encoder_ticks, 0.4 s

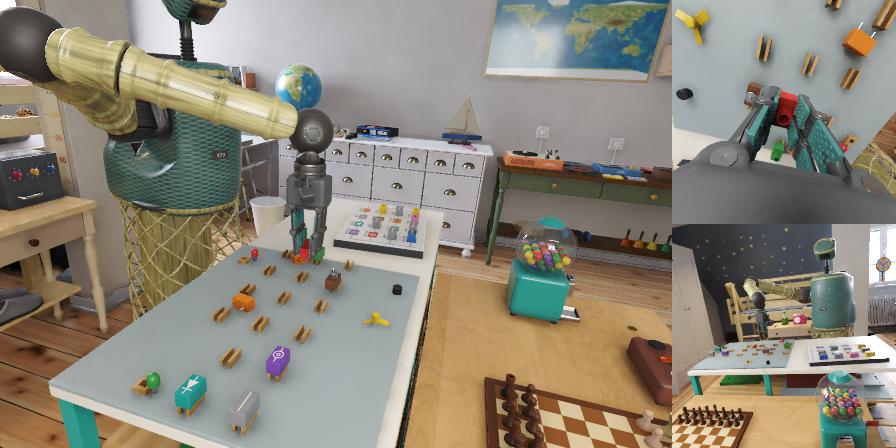R joints 115 39 58 97 -73 -74 -63, 791 -201 118, 1 -1 -100, -92 -38 -1, 22. Torso joints 523. Base. Camera 1307 -755 441, -59 73 -34, 77 64 5
3359,2496,2713,3149,1221,1209,1331,22,523,0,0,2048

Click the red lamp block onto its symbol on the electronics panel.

3351,2413,2737,3167,1234,1226,1419,0,523,0,0,2048
